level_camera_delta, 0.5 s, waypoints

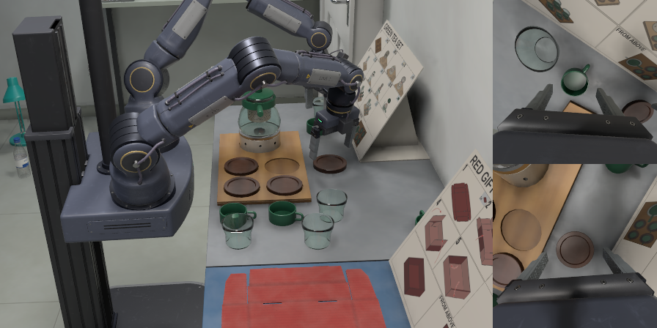R 195 817 1585, -11 98 17, 84 0 55, 108. L 181 802 1803, -1 100 0, 47 0 -89, 85. Base. Camera 871, -2 48 88, 100 3 0

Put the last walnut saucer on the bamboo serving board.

R499535501 L500500500 B500500500
